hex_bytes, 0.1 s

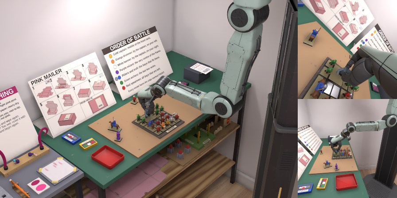R -18 1296 1865, 10 98 19, -67 -8 74, 7, tips 20 37 148, 21 73 150, 9 54 76, -14 51 67. Base. Camera 1370, -1 55 83, 100 1 0

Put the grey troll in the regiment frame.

8077FE80D800800800FFF800800800800800800800800800800800800800800800
